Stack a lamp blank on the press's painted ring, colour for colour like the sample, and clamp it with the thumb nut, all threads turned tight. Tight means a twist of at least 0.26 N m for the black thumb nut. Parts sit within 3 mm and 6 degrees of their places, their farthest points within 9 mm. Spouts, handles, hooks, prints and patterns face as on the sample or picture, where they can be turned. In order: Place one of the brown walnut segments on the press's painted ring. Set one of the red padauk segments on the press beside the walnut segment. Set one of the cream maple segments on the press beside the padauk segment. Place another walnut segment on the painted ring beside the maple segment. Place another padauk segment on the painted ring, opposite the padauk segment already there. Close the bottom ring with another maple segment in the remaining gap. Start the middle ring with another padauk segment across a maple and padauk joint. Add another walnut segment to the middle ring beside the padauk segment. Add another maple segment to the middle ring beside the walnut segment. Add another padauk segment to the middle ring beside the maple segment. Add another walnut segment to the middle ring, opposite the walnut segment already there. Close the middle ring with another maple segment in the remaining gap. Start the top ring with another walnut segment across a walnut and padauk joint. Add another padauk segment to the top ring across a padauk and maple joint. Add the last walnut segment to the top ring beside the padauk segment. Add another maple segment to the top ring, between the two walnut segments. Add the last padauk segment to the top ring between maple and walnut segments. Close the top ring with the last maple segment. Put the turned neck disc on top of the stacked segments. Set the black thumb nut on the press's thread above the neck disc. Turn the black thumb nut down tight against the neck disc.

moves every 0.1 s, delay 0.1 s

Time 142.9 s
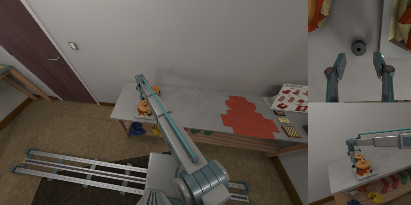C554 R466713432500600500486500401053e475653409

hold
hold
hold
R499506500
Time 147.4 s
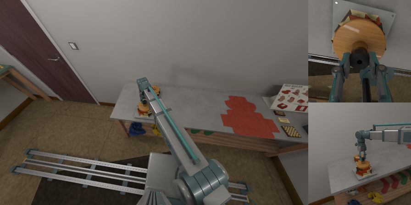C554 R476687393500600500600500501035e486629371

R500505501500566500500
R500505501500574500500
R500505501500577500500
R500504501500578500500
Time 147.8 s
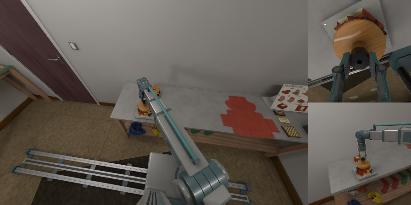C554 R476687393500600500574500432035e486629371

R500504501500579500500
R500504500500579500500
R500504500500579500500
R500504500500579500500
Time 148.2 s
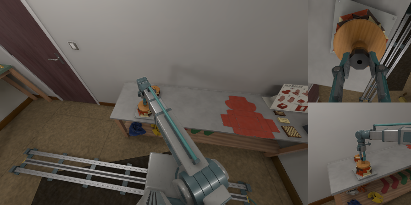C554 R476687393500600500496500400035e486629371

R500504500500579500500
R501504500500579500500
R500504500500579500500
R500504500500579500500
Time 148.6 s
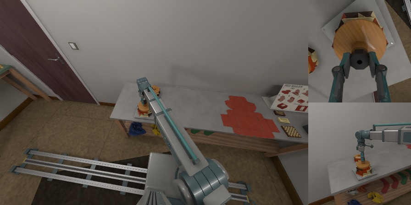C554 R476687393500600500421500438035e486629371

R500504500500579500500
R500504500500579500500
R500504500500579500500
R500504500500579500500
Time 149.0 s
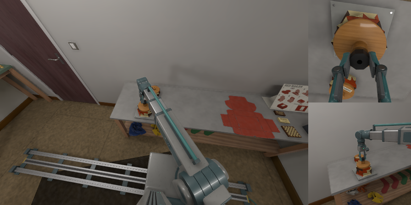C554 R476687393500600500402500520035e486629371

R500504500500579500500
R500504500500579500500
R500504500500579500500
R500504500500579500500
